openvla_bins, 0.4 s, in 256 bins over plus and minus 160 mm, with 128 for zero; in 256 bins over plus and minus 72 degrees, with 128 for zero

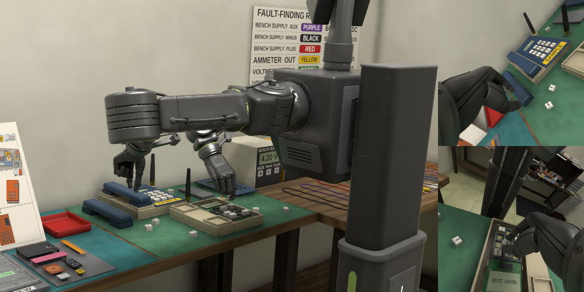R 32 133 1578, 19 93 31, 43 21 -88, 4, tips 13 26 105, 13 47 106, 5 37 56, -9 35 50, -18 34 45. L -215 99 1451, -5 98 21, 56 20 -81, 12, tips 12 -22 105, 13 -57 106, 5 -36 62, -9 -34 55, -19 -34 49. Base. Camera 526, 5 -98 -21

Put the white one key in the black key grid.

109 140 120 129 112 123 0 128 128 128 128 128 128 128 128 128 128 128 128 128 128 128 128 128 128 128 128 128 39 128 128 128 128 128 128 128 128 128 128 128 128 128 128 128 128 128 128
